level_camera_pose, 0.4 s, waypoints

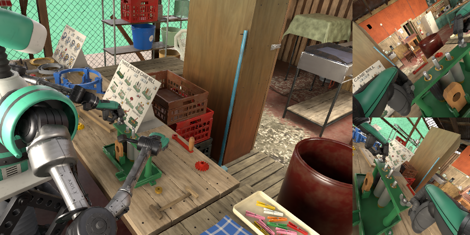R -38 684 914, -1 94 34, 22 -33 92, 0, tips 21 44 80, 15 62 128, 6 43 75, -10 40 66, -22 38 60. L -208 682 1116, 35 94 4, -86 34 -37, 0, tips 21 -44 80, 15 -64 128, 6 -43 74, -10 -41 66, -22 -38 60. Base. Camera 840, 4 49 87, 100 -8 0
R490671479499594534522467592000t500500500i500500500m500500500r500500500l500500500 L448671529535594504414534463000t500500500i500500500m500500500r500500500l500500500 B500500500

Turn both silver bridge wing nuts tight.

R492671482499594534521467592000t501500500i507465487 L451671530535594504413534463000i507539485 B499500500
